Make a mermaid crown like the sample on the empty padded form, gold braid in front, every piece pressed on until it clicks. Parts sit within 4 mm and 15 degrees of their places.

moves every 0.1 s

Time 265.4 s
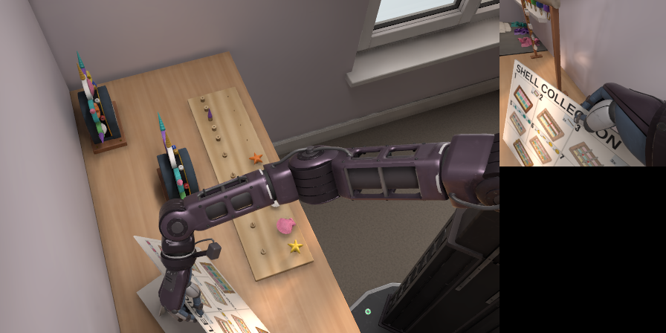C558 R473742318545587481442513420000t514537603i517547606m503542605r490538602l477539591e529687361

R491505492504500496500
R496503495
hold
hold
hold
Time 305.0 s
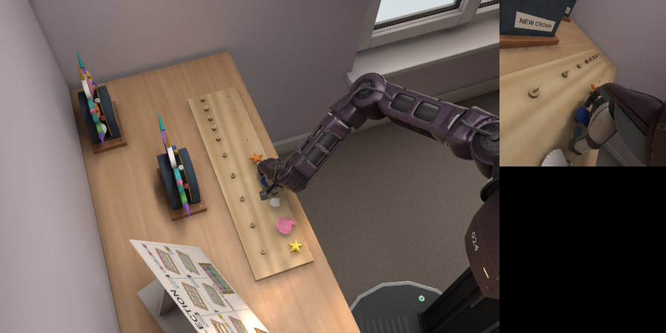C558 R512800427497600503455496589025t513514590i513565592m505537562r492534556l482533550e571718434

hold
Rt501505500i501495500
hold
Ri500495500
Ri500495500
Rt500501500i500495500
Rt499498500i500499500
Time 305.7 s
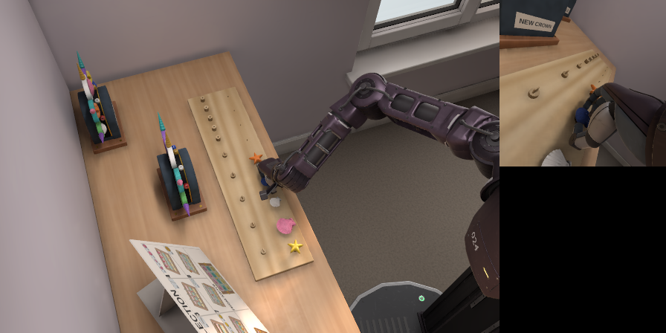C558 R511800427497600503455496589016t514519590i514558592m505537562r492534556l482533550e571718434

Rt500499500i501498499m500500499r500500499l501500499
Rt500501499i501496498m500500497r500500497l501500498
hold
Rt500503499i500495498m500500497l500500498
Rt500503500i500495499m500500497r500500498l500500498
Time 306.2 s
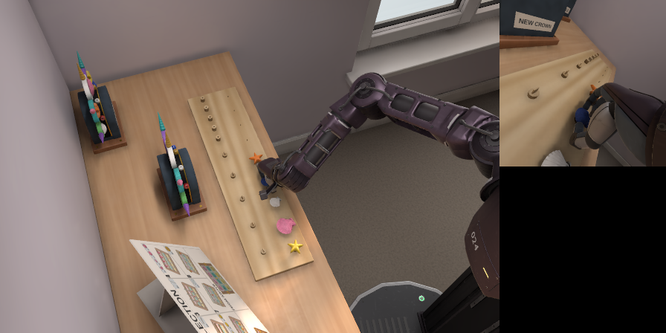C558 R511800427497600503455496589015t514520590i514557591m505537559r492534553l482533548e571718434

Rr500500498
R501499499i501495499m500500497r500500498l500500498
R501498499r500501498
R501495499l500501498
R501493499
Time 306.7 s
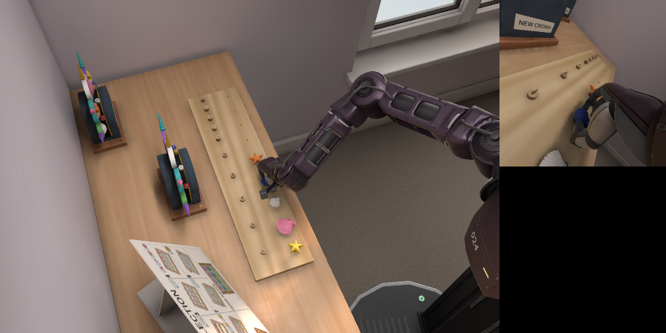C558 R511799427497600503455496589013t514521590i515556591m505537556r492534550l482534545e571717435

R500490499r500501499
R500489499
R502487505499501501500
R505486514497501502500
R507485523494502504500
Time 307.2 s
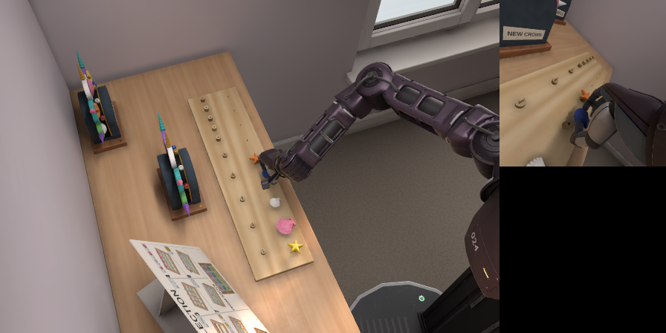C558 R512793431495600500456498590013t514521591i515556591m505537556r492535549l482534545e574714438

R508487527490504507500
R508488528487505509500
R507489527486506510500
R506490526485506510500
R504490526485506509500
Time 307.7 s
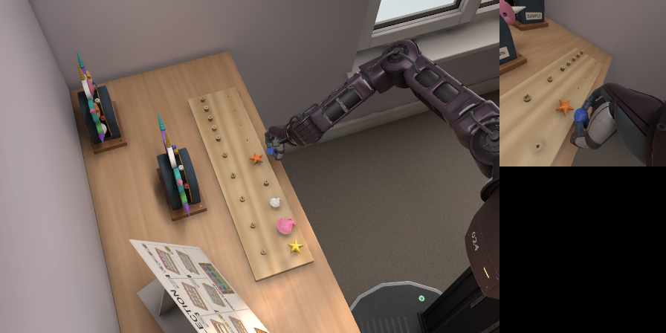C558 R515787445477595477464514592013t514521591i515556591m505537556r492535549l482534545e587706448

R503491524486507509500
R502491522486507509500
R502493518488506507500
R501494514491505506500
R500496508494504504500
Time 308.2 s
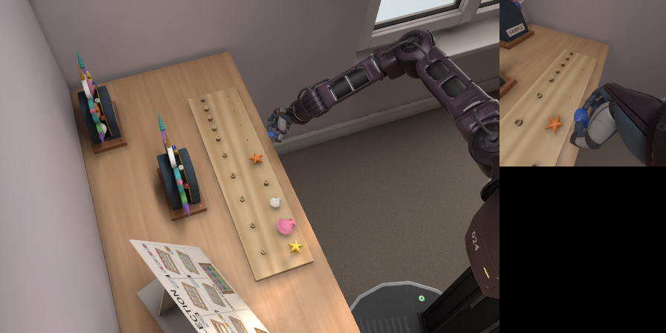C558 R515783455462584461472530591013t514521591i515556591m505537556r492535549l482534545e595702451

hold
hold
hold
hold
B500499501
B501493507
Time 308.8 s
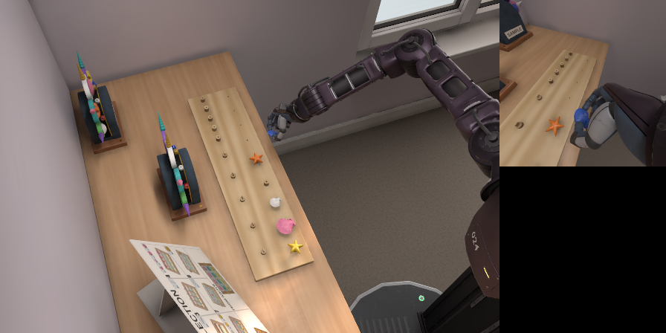C558 R515783455461583460472531591013t514521591i515556591m505537556r492535549l482534545e595701452

B503482519
B505469533
B507459543
B508454549
B509452551
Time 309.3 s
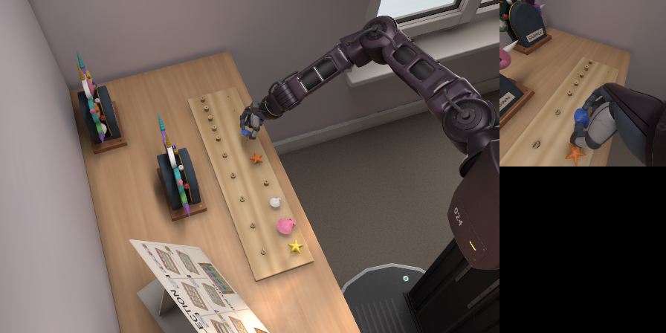C558 R497783456466583456461531587013t514521591i515556591m505537556r492535549l482534545e577701462

B509455548
B507462541
B505471531
B503484518
hold
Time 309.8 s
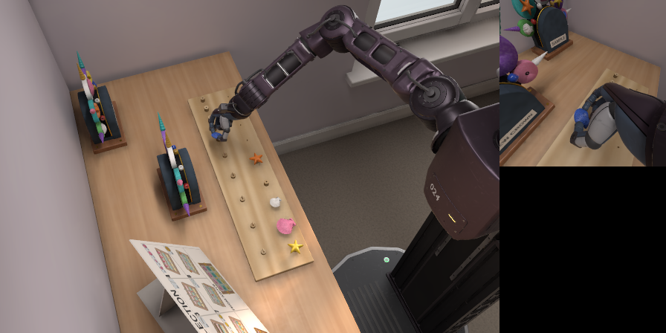C558 R476783454473583451450531581013t514521591i515556591m505537556r492535549l482534545e555701471

hold
hold
hold
hold
Rt500502498
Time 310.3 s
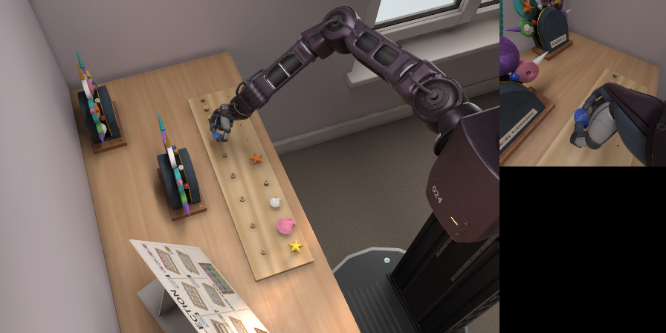C558 R477783453473583451450531581013t514521591i515556591m505537556r492535549l482534545e555701470

hold
hold
hold
hold
R499499503497502501500
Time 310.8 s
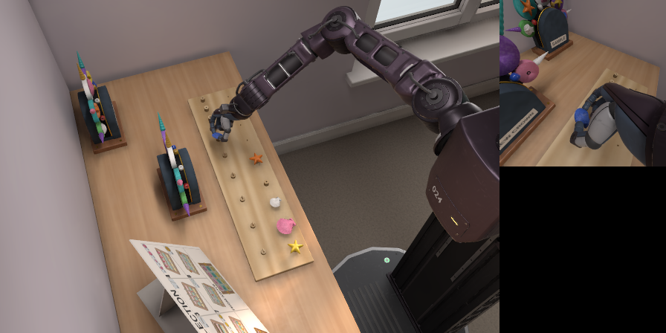C558 R477783453473583451450531581013t514521590i515556592m505537556r492535549l482534545e555701470

R498497506493504502500
R496495509489506503500
R494494510486508504500
R492495509484509504500
R491495507484510504500
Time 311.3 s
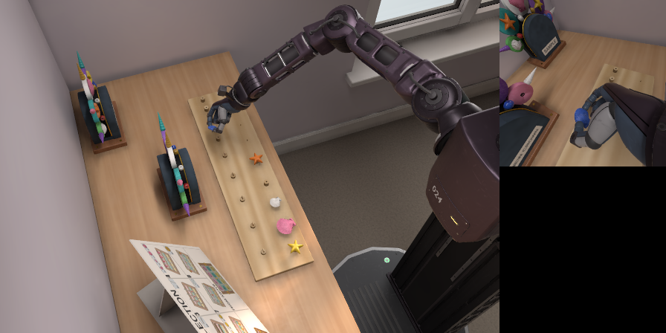C558 R474780458462570439457545578013t514521590i515556592m505537556r492535549l482534545e556701471

R489496504485511504500
R489496501486511504500
R488497498486511504500
R487498494486512504500
R486499491486513504500
